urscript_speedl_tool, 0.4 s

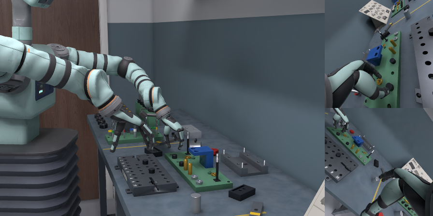R -85 314 1008, 0 100 0, 98 0 22, 81, tips 13 -10 103, 18 89 104, 3 90 105. L 42 433 1406, 0 100 0, -88 0 47, 18, tips 13 -18 105, 13 -61 106, 5 -36 62. Base. Camera 500, 0 20 98, 100 1 0

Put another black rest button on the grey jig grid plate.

speedl(in_tool([0.000, 0.000, 0.000, 0.00, 0.00, 0.00]), a=5) # right
rq_move(0) # right
set_thumb([0.000, 0.000, 0.000]) # right
set_index([0.000, 0.000, 0.000]) # right
set_middle([0.000, 0.000, 0.000]) # right
speedl(in_tool([-0.004, 0.000, 0.031, 0.00, 0.00, 0.03]), a=5) # left
rq_move(200) # left
set_thumb([0.000, 0.000, 0.000]) # left
set_index([0.000, 0.000, 0.000]) # left
set_middle([0.000, 0.000, 0.000]) # left
set_base([0.000, 0.000, 0.000])
